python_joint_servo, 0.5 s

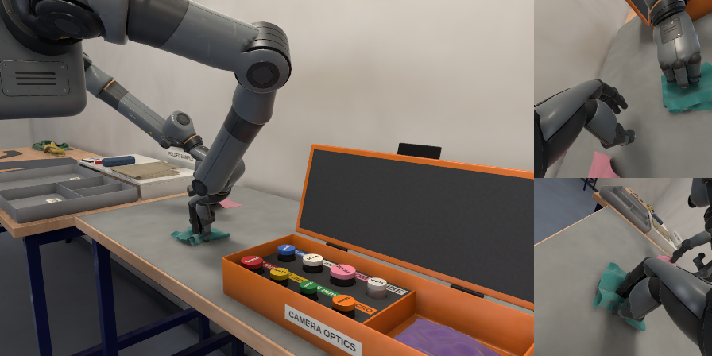R joints 67 41 -115 98 39 -6 26, 441 9 18, 1 4 -100, 14 99 4, 16, tips 16 23 125, 24 55 125, 6 57 125, -13 40 67. L joints 61 58 -97 80 -41 20 110, 566 127 93, 3 -5 -100, -48 88 -6, 42, tips 17 -17 123, 26 -76 124, 6 -76 124, -13 -40 67. Torso joints 821. Camera -159 -885 397, 67 71 -21, 73 -68 0
right.servo_j([1.176, 0.723, -2.002, 1.716, 0.680, -0.100, 0.460])
right.gripper.move(0.016)
right.move_thumb(0.016, 0.023, 0.125)
right.move_index(0.024, 0.055, 0.125)
right.move_middle(0.006, 0.057, 0.125)
right.move_ring(-0.013, 0.040, 0.067)
left.servo_j([1.069, 1.019, -1.692, 1.397, -0.712, 0.352, 1.911])
left.gripper.move(0.042)
left.move_thumb(0.017, -0.017, 0.123)
left.move_index(0.026, -0.076, 0.124)
left.move_middle(0.006, -0.076, 0.124)
left.move_ring(-0.013, -0.040, 0.067)
torso.move(0.821)

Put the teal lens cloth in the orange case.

right.servo_j([1.166, 0.706, -1.996, 1.696, 0.681, -0.091, 0.458])
right.gripper.move(0.000)
right.move_thumb(0.017, 0.034, 0.123)
right.move_index(0.023, 0.048, 0.124)
right.move_middle(0.006, 0.047, 0.124)
left.servo_j([1.067, 1.018, -1.689, 1.392, -0.709, 0.356, 1.908])
left.move_middle(0.006, -0.077, 0.124)
